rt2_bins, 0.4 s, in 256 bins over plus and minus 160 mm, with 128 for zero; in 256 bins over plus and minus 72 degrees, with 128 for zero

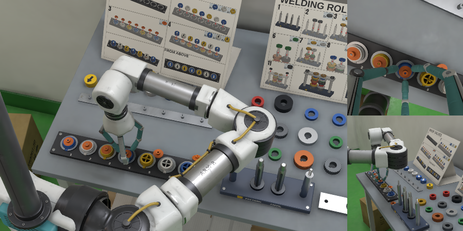R 366 0 41, 0 -1 -100, 0 -100 1, 32, tips 0 -23 199, 19 11 200, -19 11 200. Base. Camera -313 -524 1468, 49 26 -83, 41 -91 -4

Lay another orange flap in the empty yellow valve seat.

0 142 103 142 127 128 121 208 128 129 128 128 128 128 128 128 128 128 128 128
